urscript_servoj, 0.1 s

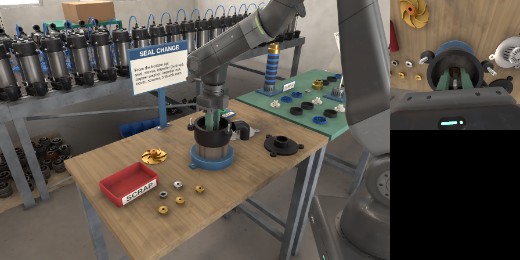R joints 27 35 88 0 57 0, 460 -276 115, 0 0 -100, -45 -89 0, 26. Torso joints 376. Camera 400 492 534, 13 -86 -49, -99 -15 -1
servoj([0.4675, 0.6111, 1.5346, -0.0019, 0.9973, 0.0026])
rq_move(195)
set_torso([0.376])

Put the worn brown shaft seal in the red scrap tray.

servoj([0.4682, 0.6086, 1.5345, -0.0013, 1.0000, 0.0015])
rq_move(254)
